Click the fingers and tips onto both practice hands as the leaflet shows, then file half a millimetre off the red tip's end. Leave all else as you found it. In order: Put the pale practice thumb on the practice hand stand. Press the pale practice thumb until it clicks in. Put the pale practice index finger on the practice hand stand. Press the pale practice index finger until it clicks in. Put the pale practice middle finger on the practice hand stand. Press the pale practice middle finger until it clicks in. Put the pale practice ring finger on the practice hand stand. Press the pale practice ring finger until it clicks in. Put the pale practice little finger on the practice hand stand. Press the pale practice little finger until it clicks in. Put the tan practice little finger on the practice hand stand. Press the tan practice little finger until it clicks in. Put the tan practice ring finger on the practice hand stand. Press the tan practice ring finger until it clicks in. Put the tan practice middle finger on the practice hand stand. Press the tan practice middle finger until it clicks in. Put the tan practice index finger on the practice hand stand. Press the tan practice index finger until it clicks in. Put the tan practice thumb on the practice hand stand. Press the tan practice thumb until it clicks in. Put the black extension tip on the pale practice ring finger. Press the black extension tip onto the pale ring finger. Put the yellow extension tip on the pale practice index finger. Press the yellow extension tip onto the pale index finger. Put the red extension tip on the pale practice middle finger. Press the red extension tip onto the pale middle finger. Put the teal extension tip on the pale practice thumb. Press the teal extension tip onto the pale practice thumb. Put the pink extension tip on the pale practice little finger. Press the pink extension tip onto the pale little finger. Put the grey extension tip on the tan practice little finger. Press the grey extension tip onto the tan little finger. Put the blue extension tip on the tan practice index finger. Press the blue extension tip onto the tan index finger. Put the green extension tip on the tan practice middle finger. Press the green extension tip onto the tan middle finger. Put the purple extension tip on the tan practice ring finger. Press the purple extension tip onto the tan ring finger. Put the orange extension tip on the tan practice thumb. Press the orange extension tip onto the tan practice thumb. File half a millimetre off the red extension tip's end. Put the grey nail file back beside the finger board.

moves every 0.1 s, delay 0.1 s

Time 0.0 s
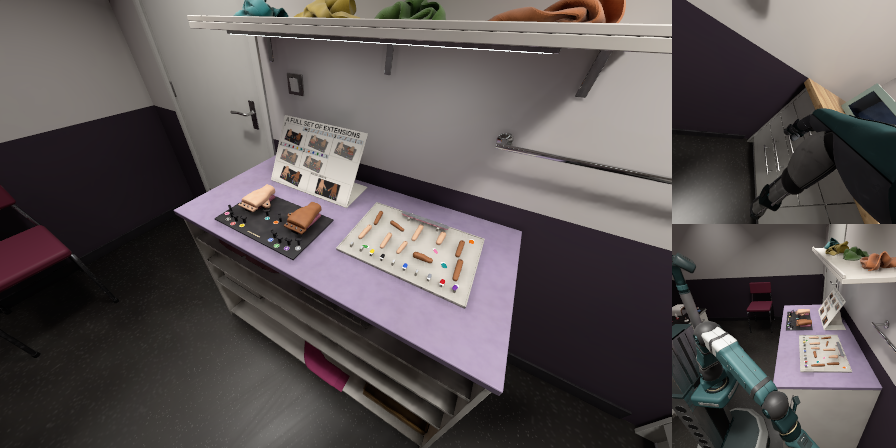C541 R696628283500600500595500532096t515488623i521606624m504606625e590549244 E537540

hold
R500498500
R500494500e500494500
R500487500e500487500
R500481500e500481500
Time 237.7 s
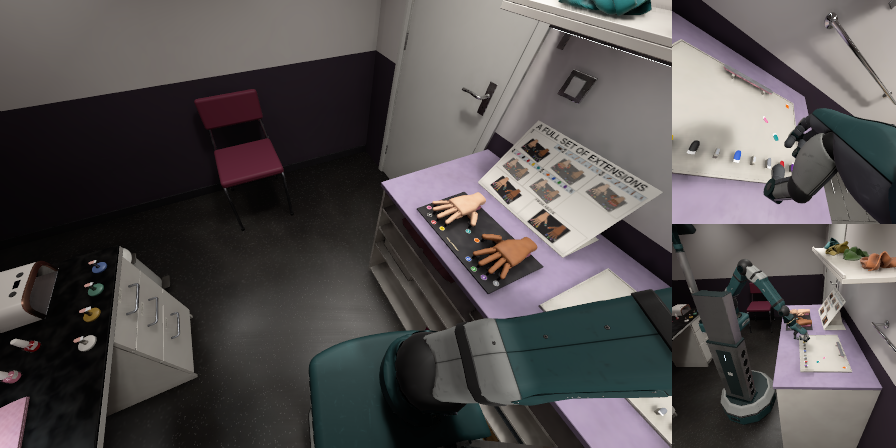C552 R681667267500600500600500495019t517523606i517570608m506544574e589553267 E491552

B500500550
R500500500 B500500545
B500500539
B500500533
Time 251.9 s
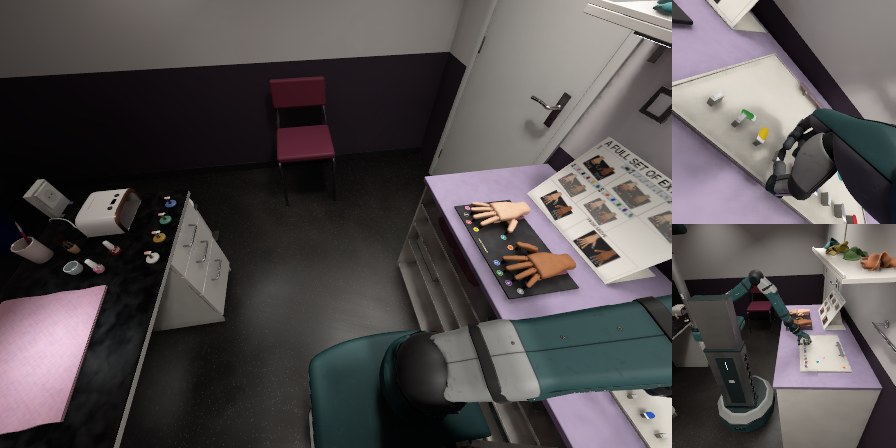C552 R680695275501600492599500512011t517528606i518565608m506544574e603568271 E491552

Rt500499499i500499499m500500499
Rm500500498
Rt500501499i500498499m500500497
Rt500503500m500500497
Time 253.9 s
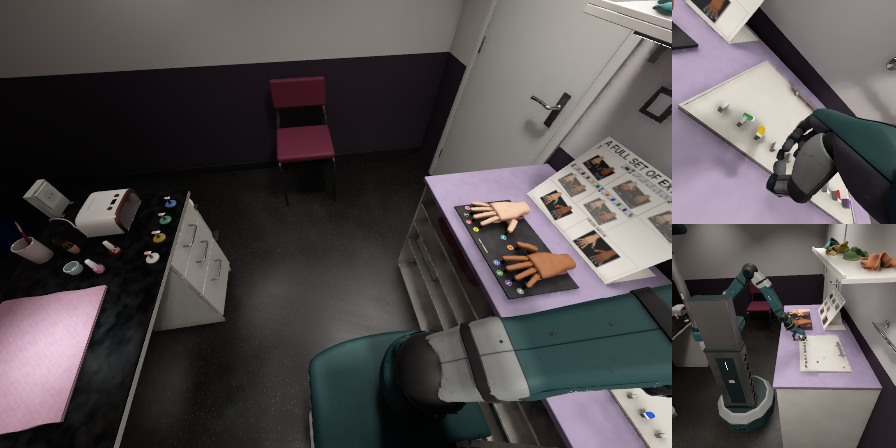C552 R668685275501600497600499505009t517529606i518562608m506544569e595559271 E491552

R455481497506509500500
R465484497504506500500
R477488498502503501500
R487492499
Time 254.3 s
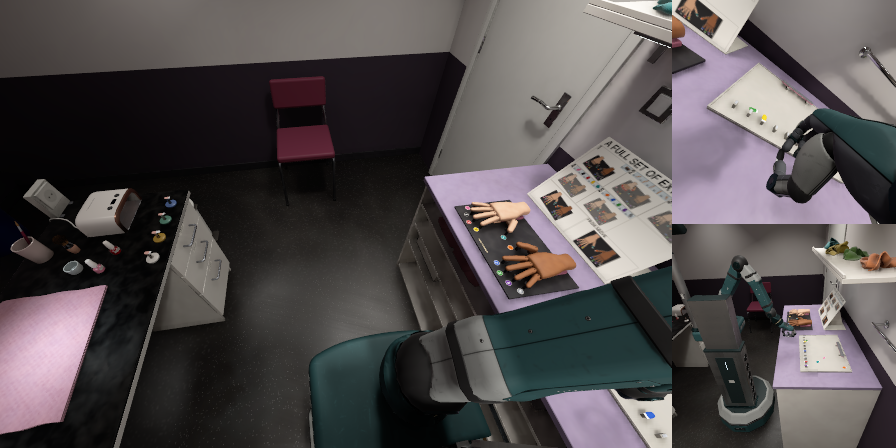C552 R651677274503600505600497494009t517529606i518562608m506544569e581548270 E491552

hold
R499499500
R500500500
hold
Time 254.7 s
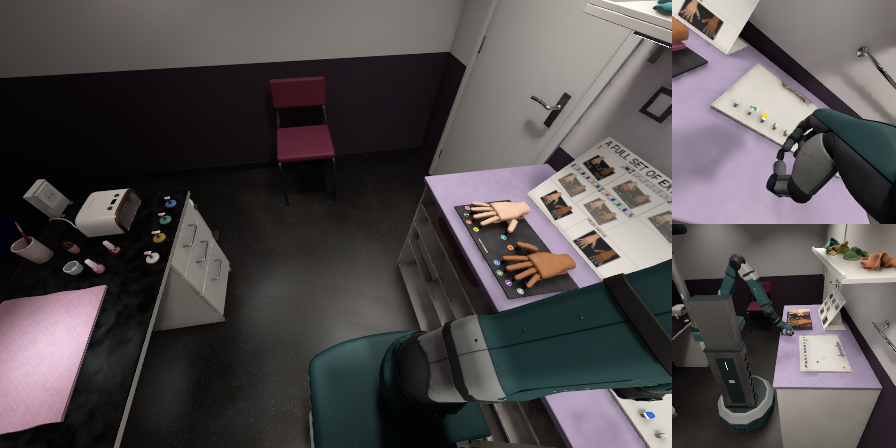C552 R648675274502600505600498493009t517529606i518562608m506544569e577546270 E491552

hold
B504500500
B511500500
B519500500
B526500499
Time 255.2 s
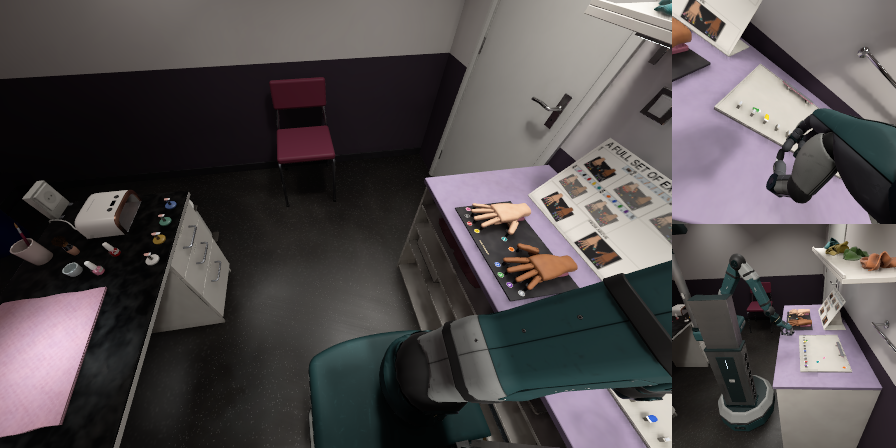C552 R648675274502600505600498493009t517529606i518562608m506544569e578546269 E491552

B533500499
B540500499
B547500499
B553500499
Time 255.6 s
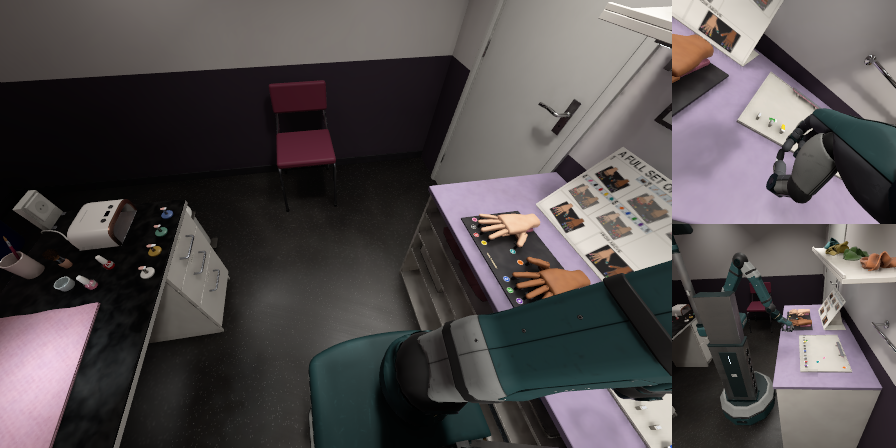C552 R648675274502600505600498493009t517529606i518562608m506544569e578546268 E491552

B558500499
B562500499
B565500499
B569500498
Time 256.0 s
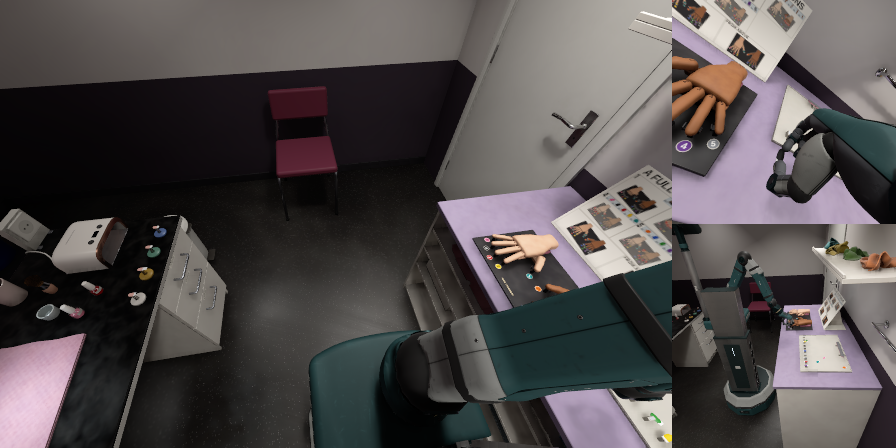C552 R648676274502600505600498493009t517529606i518562608m506544569e578546266 E491552

B571500498
B572500498
B572500499
B572500499
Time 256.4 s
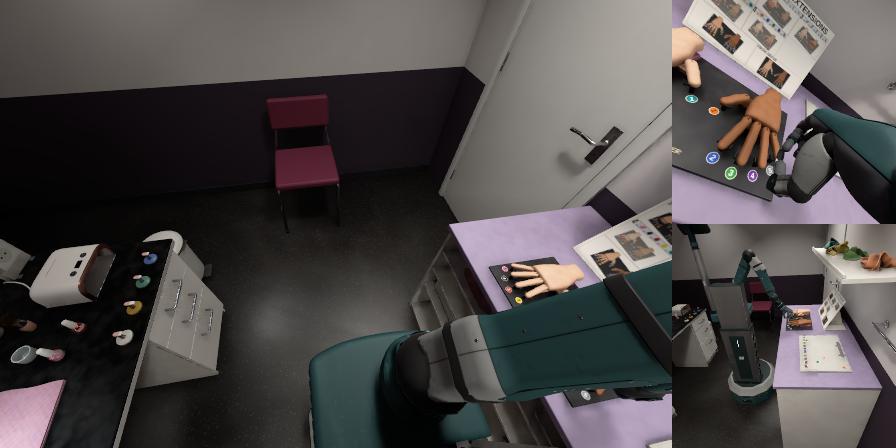C552 R648676274502600505600498493009t517529606i518562608m506544569e578546266 E491552

B571500499
B568500498
B565500498
B562500499
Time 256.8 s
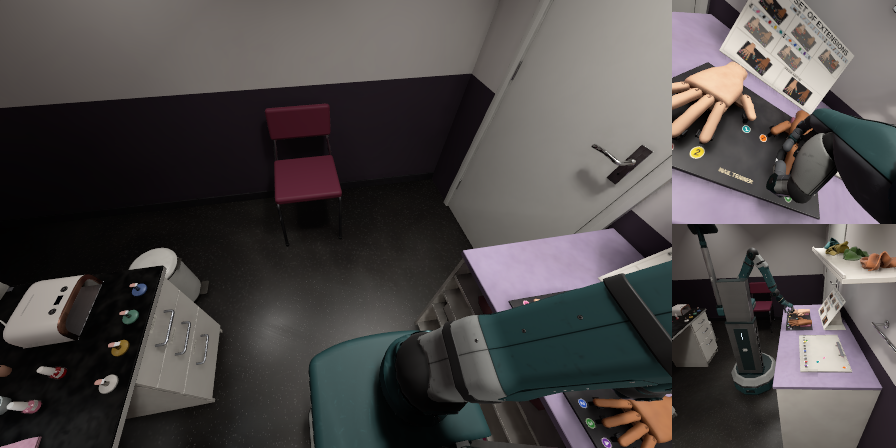C552 R648676274502600505600498493009t517529606i518562608m506544569e578546266 E491552

B557500499
B551500499
B545500499
B539500499
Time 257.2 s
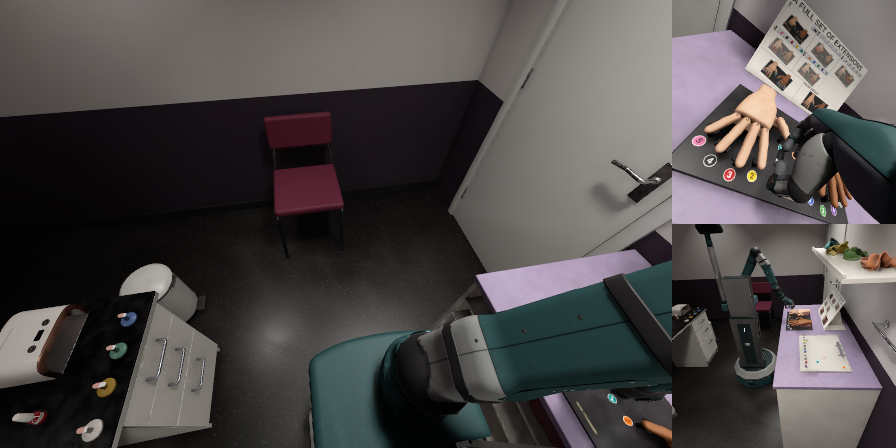C552 R648676274502600505600498493009t517529606i518562608m506544569e578546267 E491552

B533500499
B525500500
B517500500
B509500500
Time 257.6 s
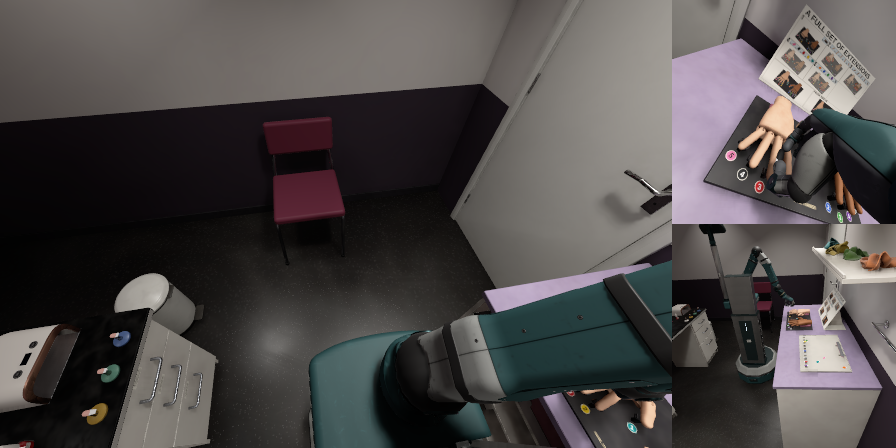C552 R648676274502600505600498493009t517529606i518562608m506544569e578546269 E491552

hold
hold
hold
hold
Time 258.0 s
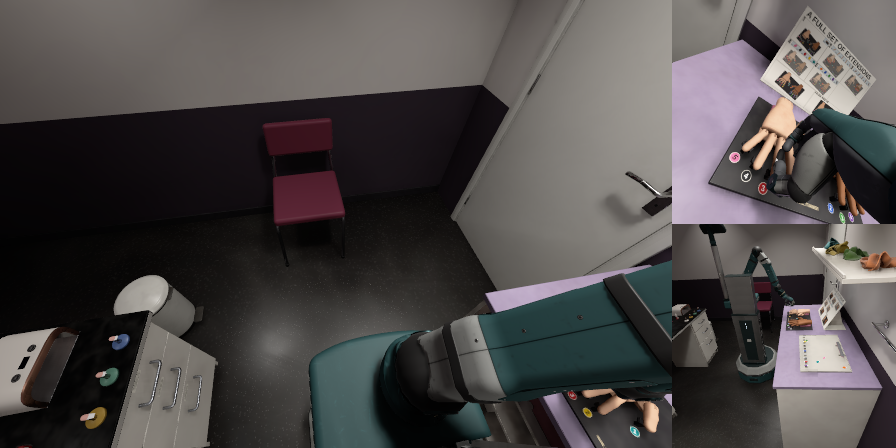C552 R648676274502600505600498493009t517529606i518562608m506544569e577546270 E491552

R499506500
R499512499
R499518499499499500500
R499521499
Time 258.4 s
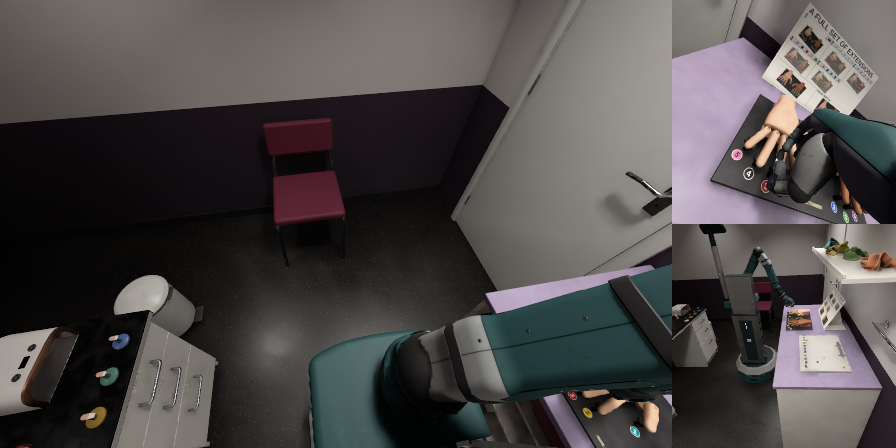C552 R648680274502600504600498494009t517529606i518562608m506544569e581548270 E491552

R500517499
R500511499
hold
hold
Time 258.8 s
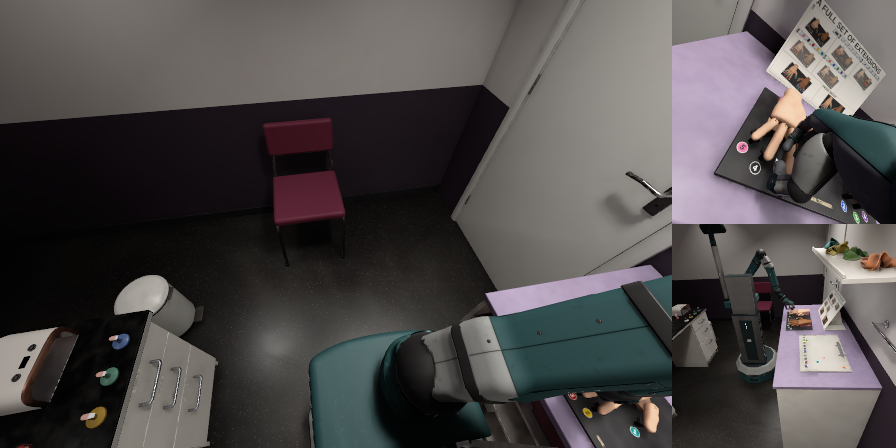C552 R648685273502600504600498494009t517529606i518562608m506544569e586551270 E491552

hold
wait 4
R500501503501501500500
R500503505502501500500
R500504506502502499500
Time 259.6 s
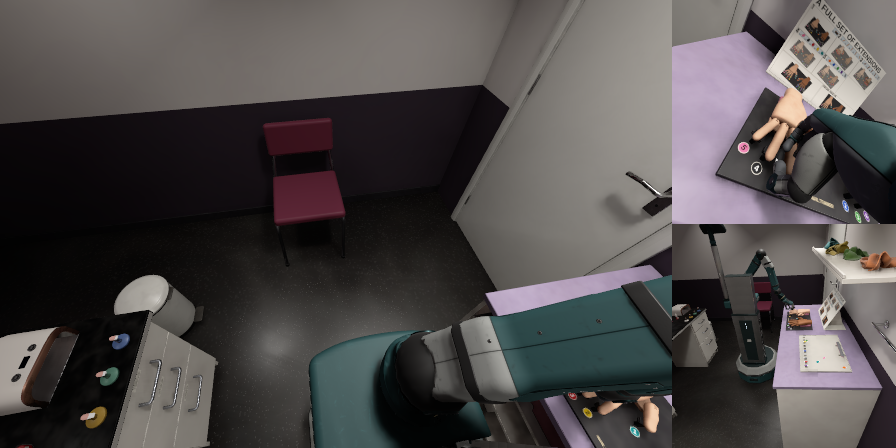C552 R648686275502600505600498493009t517529606i518562608m506544569e587552270 E491552

R500503506503502499500m500500501
hold
Ri500498499
hold
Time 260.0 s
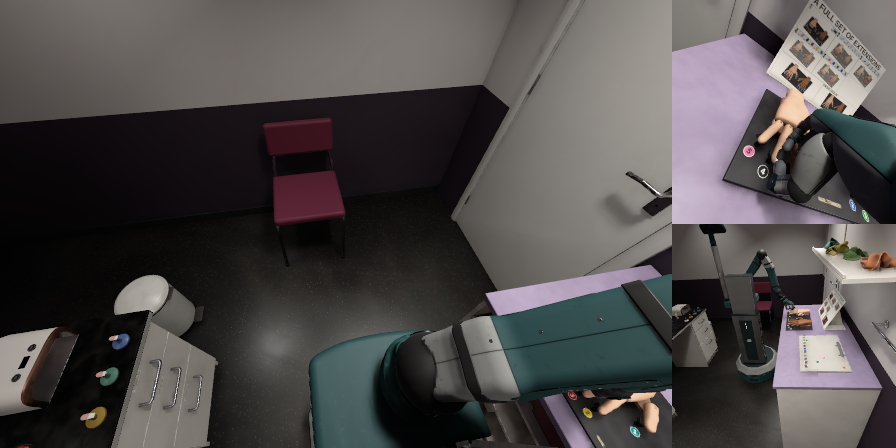C552 R648687276503600508600498491009t517529606i518562608m506543571e587552270 E491552

hold
Rm500500501
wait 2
Rt500499500i500499499
Rt500499500i500499500
Rt500498500i500502500
Rt499496500i499505500
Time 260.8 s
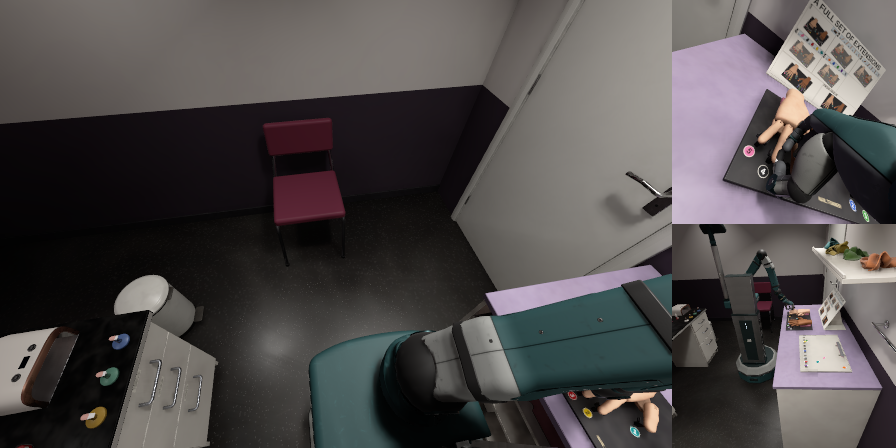C552 R648687276503600508600498491010t517528606i518562608m506543571e587552271 E491552

Rt500497500i499507500m500500501
Rm500500502
Rm500500502
Rm500500502
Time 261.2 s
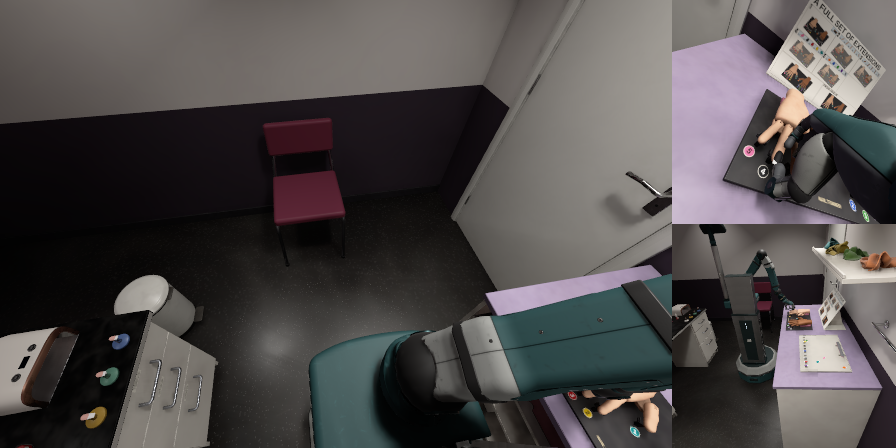C552 R648687276503600508600498491017t517525606i517569608m506543573e587552271 E491552

hold
Rm500500501
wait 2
R500498500
R500496500
R498491498
R496488497500501500500
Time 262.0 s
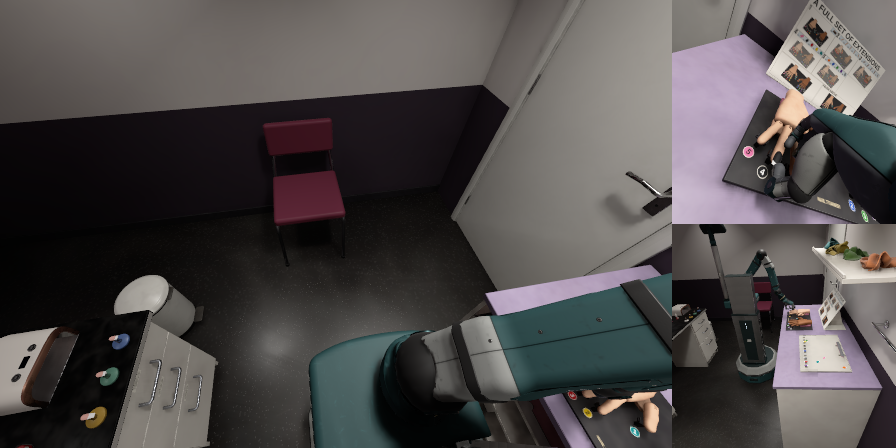C552 R648685276503600508600498491017t517525606i517569608m506543574e586551270 E491552

R496488496
R497492497
R498496498
hold
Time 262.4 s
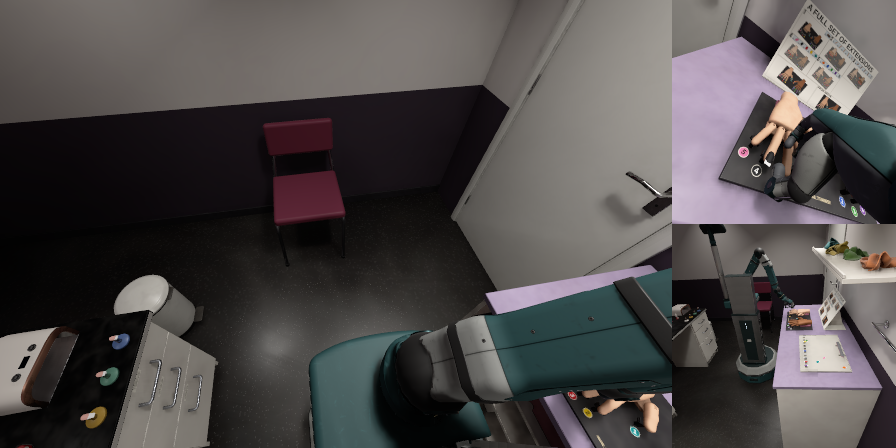C552 R646681275503600507600497490017t517525606i517569608m506543574e582548270 E491552

hold
hold
hold
R505501507498496495500
R510504514496491489500
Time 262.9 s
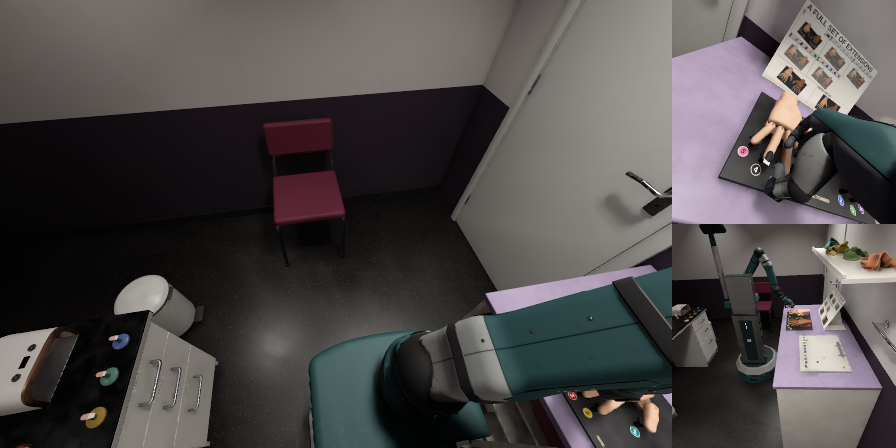C552 R647681276506600506600495493017t517525606i517569608m506543574e583549270 E491552

R512507518495489486500
R511510518495490486500
R507512512497493491500
R503513506499497496500
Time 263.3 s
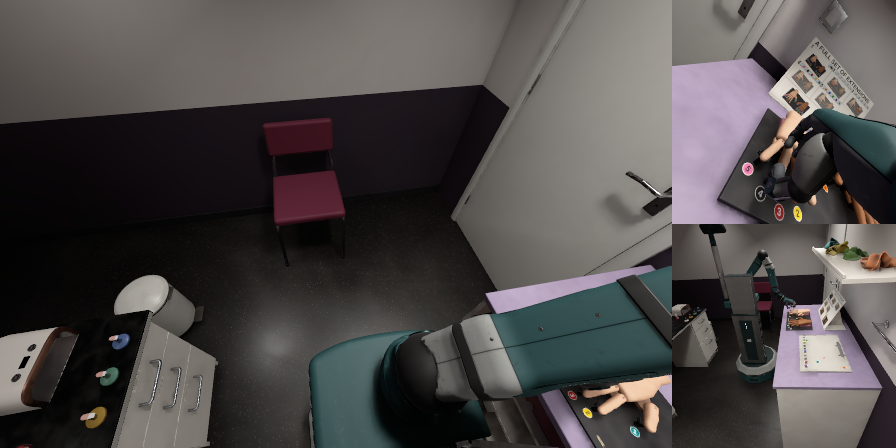C552 R652685282523597501597477507017t517525606i517569608m506543574e590555274 E491552

R500510502
R499506500
R499502498500501500500
R499500497
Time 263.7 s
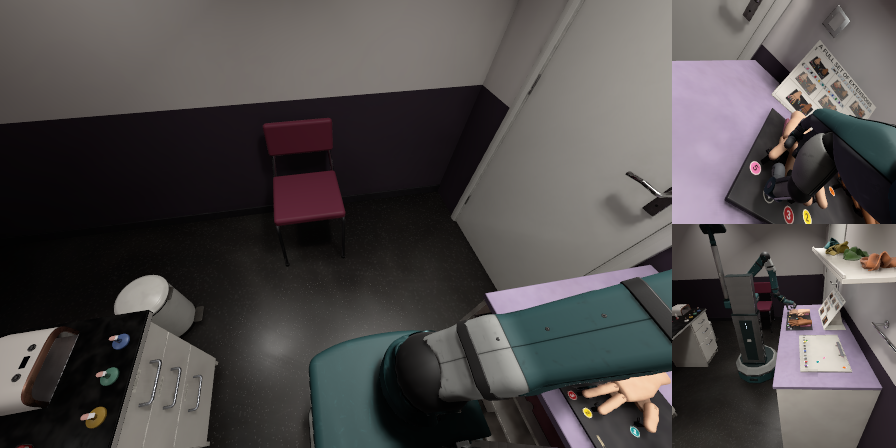C552 R652688282524597501597476508017t517525606i517569608m506543574e593557274 E491552

R499500497
R499500497500501500500
R499500497
R499500497
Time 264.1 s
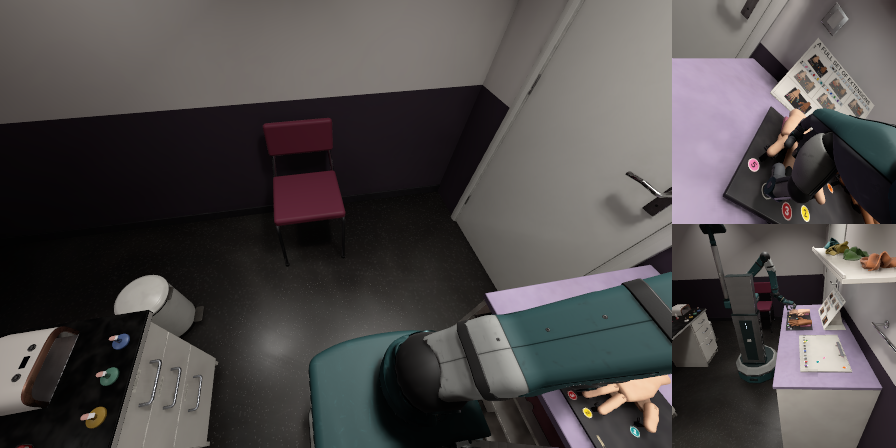C552 R652688281524597501597476506017t517525606i517569608m506543574e593557273 E491552

hold
R500499500
R500496502
R500492503
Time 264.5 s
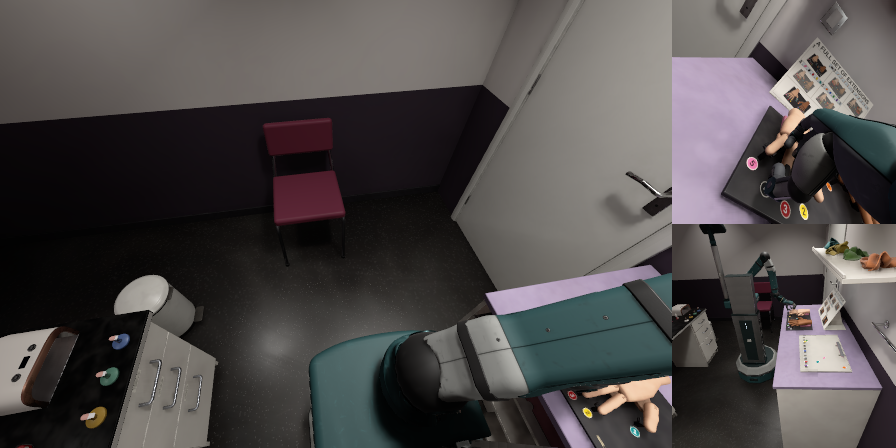C552 R652687281524597501597476506017t517525606i517569608m506543574e593557273 E491552

R499488502
R499487500
R500491500
hold
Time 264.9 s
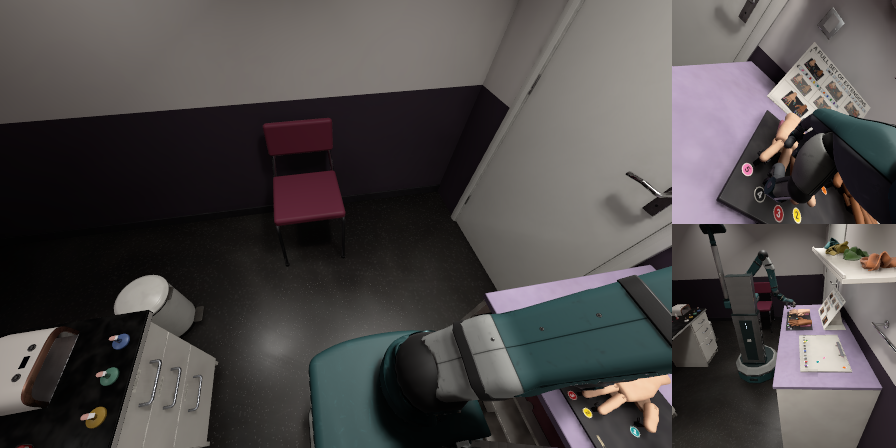C552 R652683281524597501597476506017t517525606i517569608m506543574e589554273 E491552

hold
hold
R499500498500500503500
R497500495499501507500
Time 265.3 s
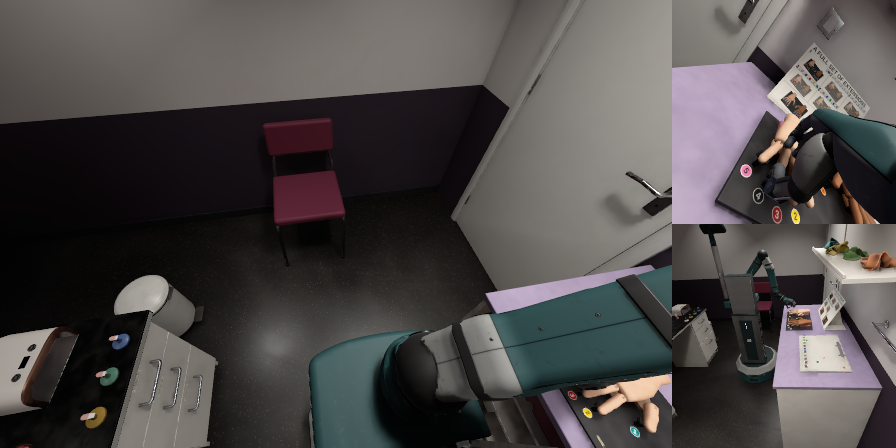C552 R651683281523597501597477506017t517525606i517569608m506543574e588553273 E491552

R495499492499502512500
R494499491499502515500
R495499492499502513500
R496499494500502509500
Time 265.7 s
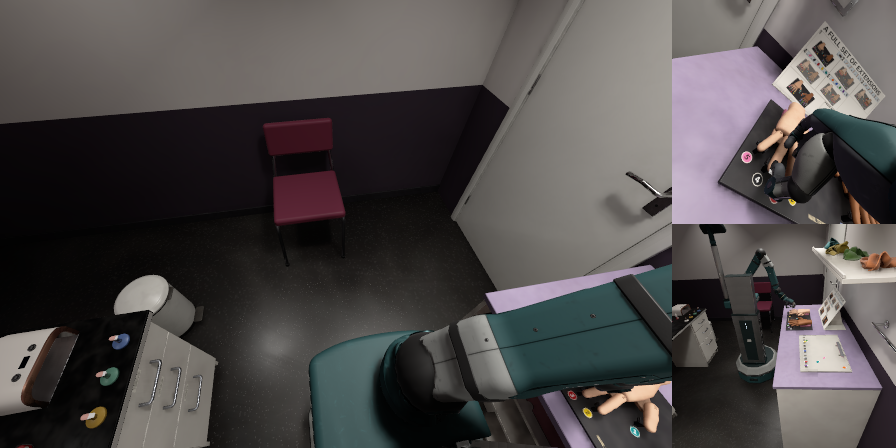C552 R649683278506600500600494504017t517525606i517569608m506543574e585550272 E491552

R498499496500501505500
hold
hold
hold
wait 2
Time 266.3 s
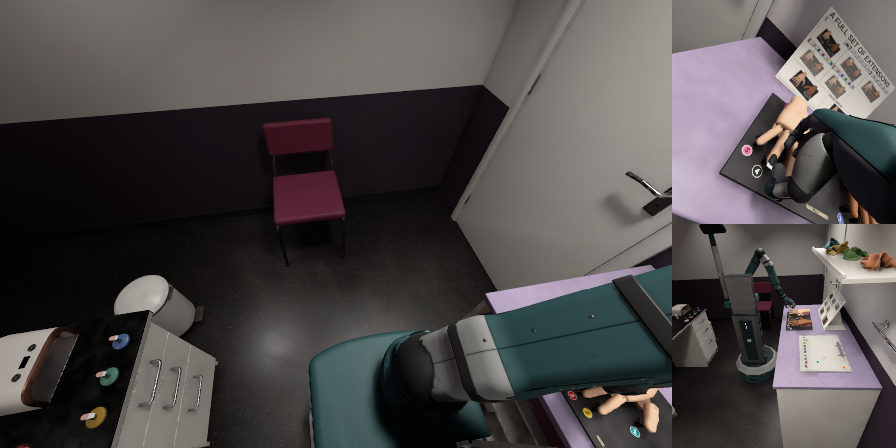C552 R648682276499600500600501503017t517525606i517569608m506543574e583549271 E491552

hold
R495501500500500503500
R491503500500500506500
R488505500500500508500
R488508500500500509500
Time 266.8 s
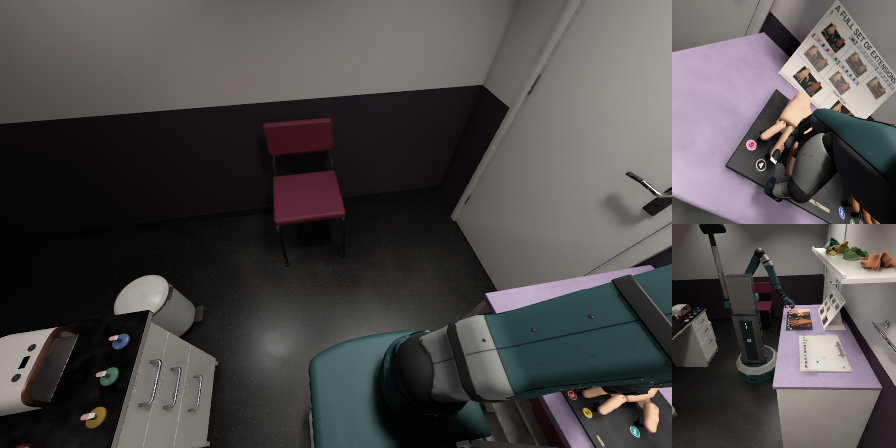C552 R645683276494600500600506503017t517525606i517569608m506543574e583549271 E491552

R491511500500500506500
R495512500500500503500
R498510500
R499511500
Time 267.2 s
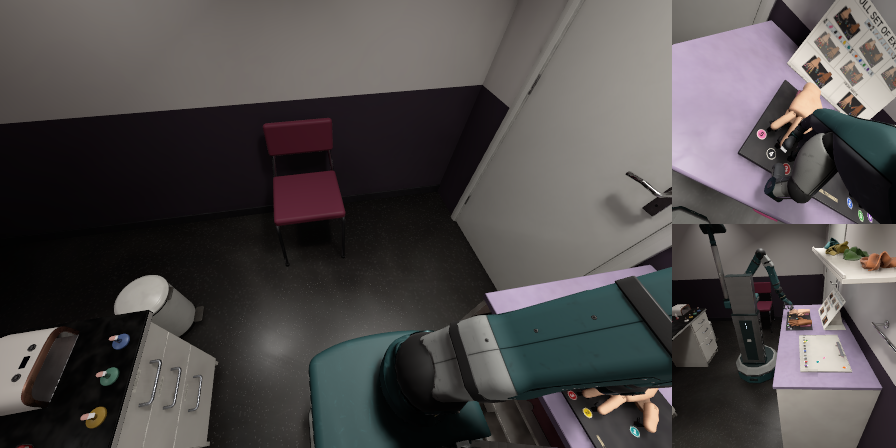C552 R642687276487599500599513503016t517525606i517568606m506543574e585551271 E491552

R498512500
R497511500
Ri499504504
R497509500
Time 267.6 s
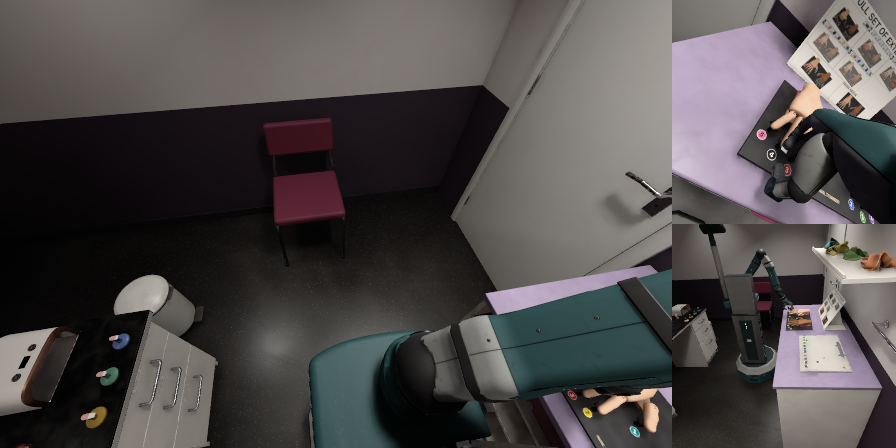C552 R643688277489599500599511503016t517525606i518567605m506543574e587551271 E491552

R497504500i499504505
R497497500i499505506
R498490500
R499484499i499504503
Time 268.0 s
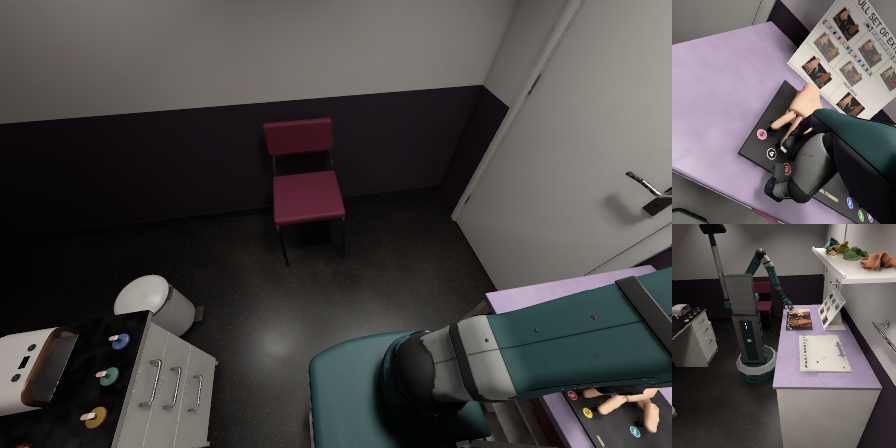C552 R641686276487599500599513503017t517525606i517570609m506543574e585550271 E491552

R500480499i500500499
R500482500i500498498
R500489500i501497498
hold
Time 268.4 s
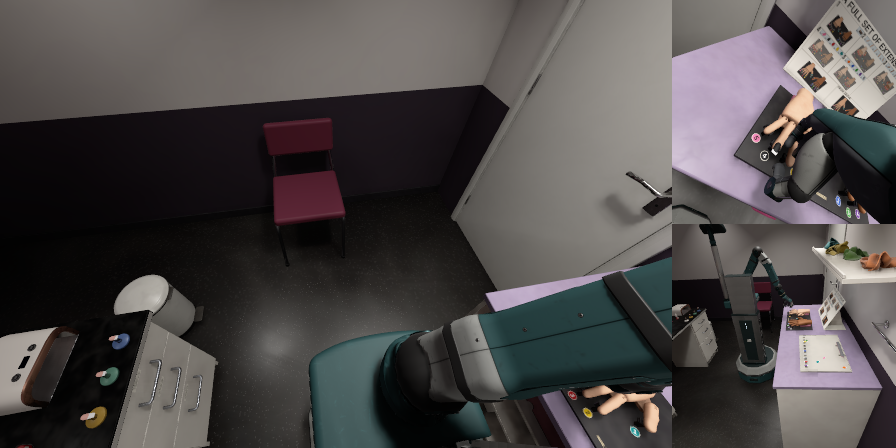C552 R641679276486599499599514503017t517524606i517570609m506543574e578546271 E491552

Ri500499499
hold
E499500
E486500
E462500
E431500
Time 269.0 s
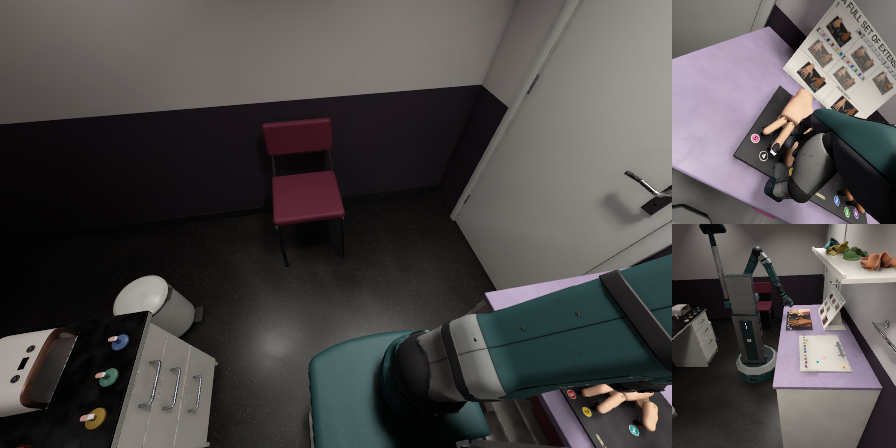C552 R641679278486599499599514504017t517525606i517569608m506543574e577546272 E491552

E400500
E373500
E354500
E343500
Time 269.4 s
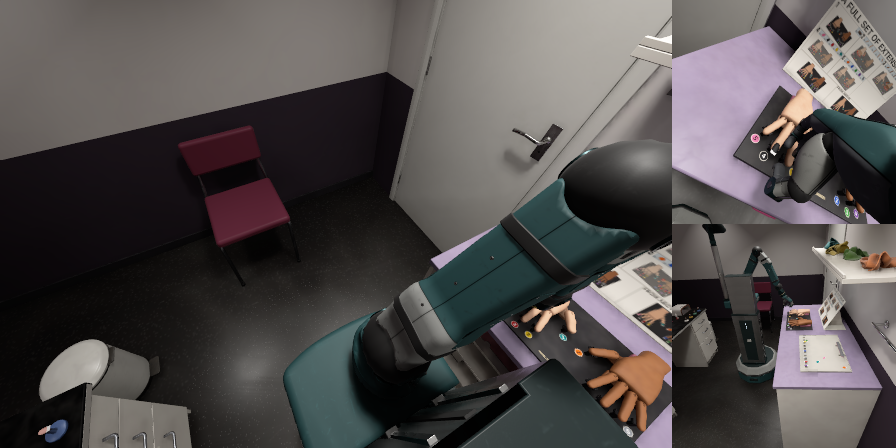C552 R607679336488599493587514547017t517525606i517569608m506543574e553546303 E465552

E341500
E349500
E365500
E390500
